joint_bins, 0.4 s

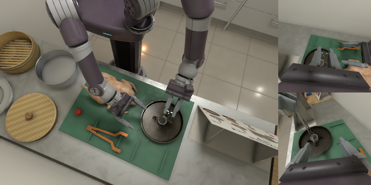R joints -45 55 30 61 118 33 35, 421 329 148, 14 81 -57, 99 -16 1, 94. L joints 64 5 58 99 102 47 22, 367 448 233, 80 0 -60, 0 -100 0, 25. Torso joints 861. Base. Camera 557 376 891, -31 -10 -94, -38 93 2

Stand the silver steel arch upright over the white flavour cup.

128 128 128 128 128 128 128 255 128 132 131 124 131 129 124 40 128 128 128 128
